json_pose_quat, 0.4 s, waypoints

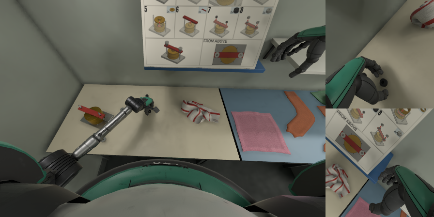R 419 -378 1193, 0 1 -100, 98 18 0, 65, tips 15 7 124, 21 86 126, 4 86 125, -13 87 122, -28 89 109. L 479 105 802, 0 0 -100, -97 26 0, 41, tips 15 -19 124, 23 -75 125, 6 -74 126, -10 -40 66, -21 -39 60. Base. Head 2 55. Camera 79 3 1430, 55 2 -83, 4 -100 0
{"right": {"position": [0.419, -0.378, 1.193], "rotation": [0.002, -0.642, -0.767, -0.004], "gripper": 0.065, "thumb": [0.015, 0.007, 0.124], "index": [0.021, 0.086, 0.126], "middle": [0.004, 0.086, 0.125], "ring": [-0.013, 0.087, 0.122], "little": [-0.028, 0.089, 0.109]}, "left": {"position": [0.479, 0.105, 0.802], "rotation": [0.000, -0.610, 0.793, 0.000], "gripper": 0.041, "thumb": [0.015, -0.019, 0.124], "index": [0.023, -0.075, 0.125], "middle": [0.006, -0.074, 0.126], "ring": [-0.010, -0.040, 0.066], "little": [-0.021, -0.039, 0.060]}, "base": [0.000, 0.000, 0.000], "head": [0.038, 0.967]}

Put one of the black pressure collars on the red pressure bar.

{"right": {"thumb": [0.015, 0.006, 0.124], "little": [-0.028, 0.089, 0.110]}, "left": {"position": [0.479, 0.105, 0.793], "rotation": [0.002, -0.608, 0.794, 0.000], "gripper": 0.037, "thumb": [0.015, -0.022, 0.124], "index": [0.023, -0.071, 0.125], "middle": [0.006, -0.071, 0.125]}, "head": [0.044, 0.970]}
